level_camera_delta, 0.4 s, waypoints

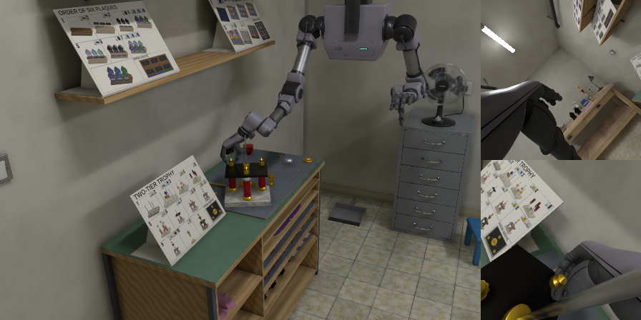R -76 791 1896, -3 100 -1, -100 -3 -1, 19, tips 14 30 124, 22 64 125, 5 62 126, -12 43 56, -28 41 50. L 617 548 1735, -31 65 -69, 48 74 48, 96, tips 15 12 123, 26 -105 124, 5 -106 125, -16 -106 122, -40 -102 103. Base. Camera 975, -2 38 92, 100 4 0

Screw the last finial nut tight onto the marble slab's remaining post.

R499501501500500500505t500497500i500503500m500503500r500500500l500500500 L500500501 B500500500
